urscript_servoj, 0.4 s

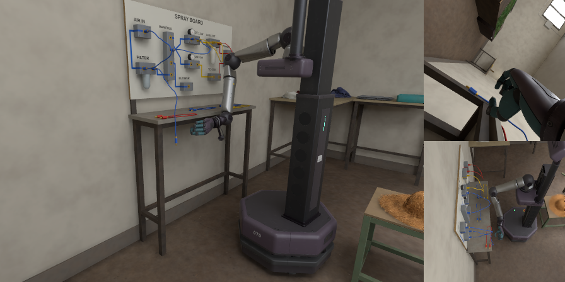R joints -14 107 25 84 104 61 73, 331 441 713, 61 79 -11, -80 60 -8, 13, tips 17 28 107, 17 67 107, 6 44 74, -10 40 66, -21 39 59. Torso joints 761. Base. Camera -670 1207 996, 71 -66 -25, -67 -74 2
servoj([-0.2407, 1.8688, 0.4418, 1.4607, 1.8228, 1.0573, 1.2764])
rq_move(221)
set_thumb([0.017, 0.028, 0.107])
set_index([0.017, 0.067, 0.107])
set_middle([0.006, 0.044, 0.074])
set_ring([-0.010, 0.040, 0.066])
set_little([-0.021, 0.039, 0.059])
set_torso([0.761])
set_base([0.000, 0.000, 0.0000])

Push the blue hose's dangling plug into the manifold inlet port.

servoj([-0.2763, 1.9104, 0.4539, 1.3018, 1.7658, 1.0338, 1.5248])
rq_move(220)
set_thumb([0.017, 0.027, 0.107])
set_middle([0.006, 0.044, 0.075])
set_ring([-0.010, 0.041, 0.066])
set_base([0.000, 0.000, 0.0001])
